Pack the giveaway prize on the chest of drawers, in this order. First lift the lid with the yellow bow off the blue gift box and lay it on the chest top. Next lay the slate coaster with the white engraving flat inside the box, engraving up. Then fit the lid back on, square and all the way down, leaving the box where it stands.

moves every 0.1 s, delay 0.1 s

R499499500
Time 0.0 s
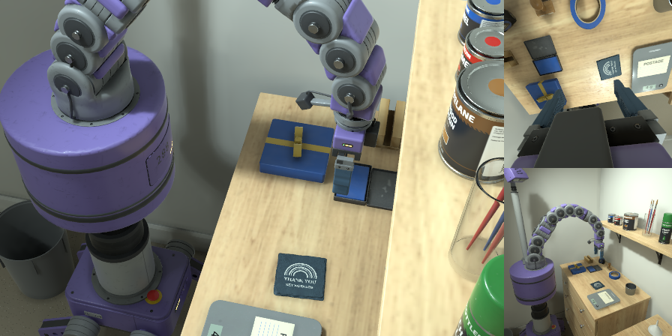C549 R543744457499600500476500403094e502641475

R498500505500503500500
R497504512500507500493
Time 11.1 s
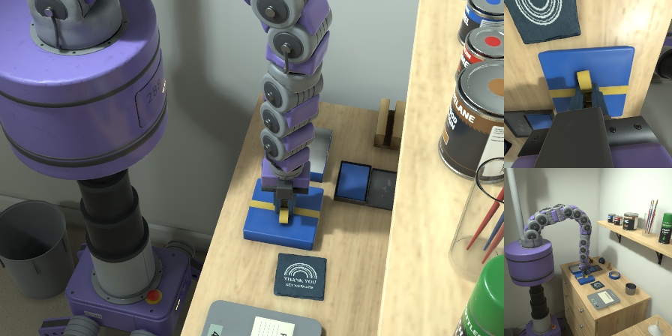C549 R517795475500600500400500509017e519672472

hold
R499499501
hold
R500499501
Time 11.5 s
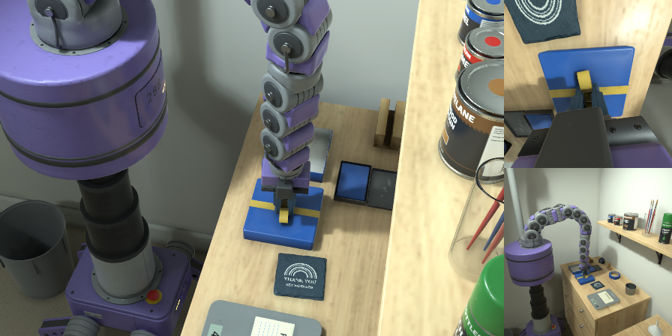C549 R517796475500600500400500509017e519672472

hold
hold
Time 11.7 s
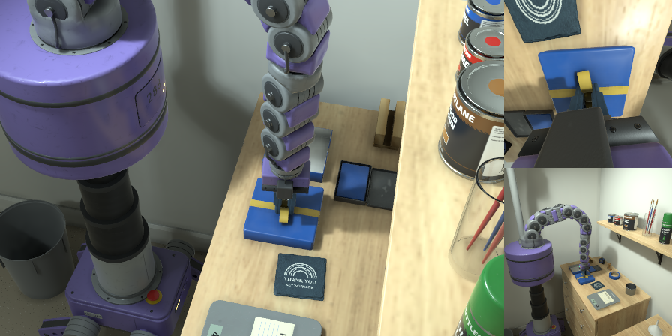C549 R518796475500600500400500509017e520672472

hold
R499499500500500500512
hold
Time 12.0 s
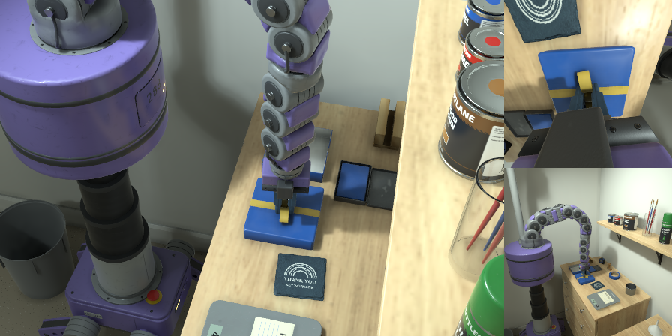C549 R518796475500600500400500509017e520672472

hold
hold
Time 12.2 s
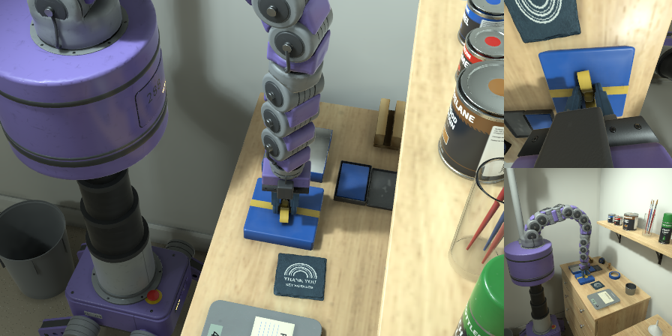C549 R518796475500600500400500509029e520672473

R499491500500499499508
R499478500
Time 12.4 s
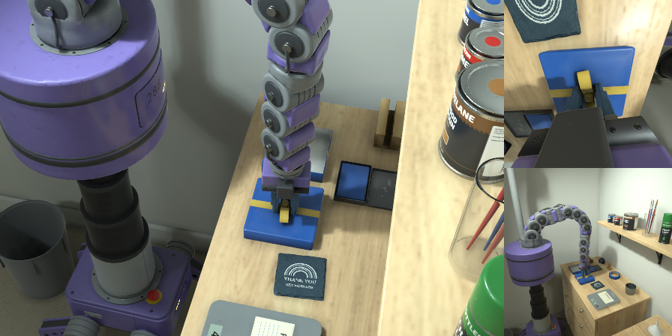C549 R518795475500600500400500509033e520672472

R500467495500500497513
R503462488500500493500
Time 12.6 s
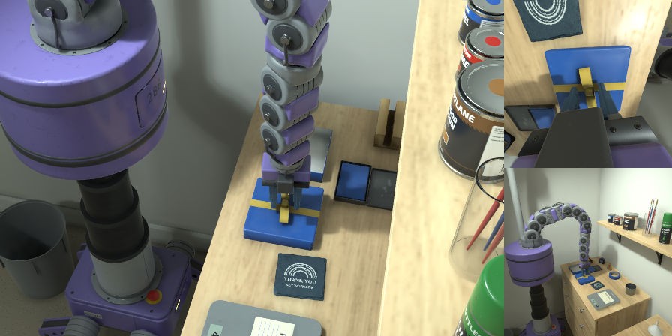C549 R518789475501600500400501508041e519668472

R507470481499500488510
R510485475498501485500
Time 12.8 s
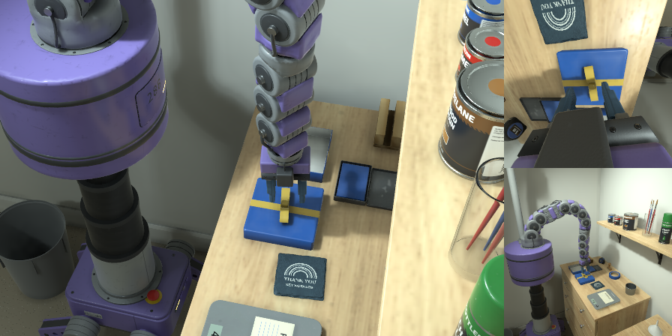C549 R519781472509600499401509508054e515660467

R510495473498501483507
R512497472498501482500e453516457
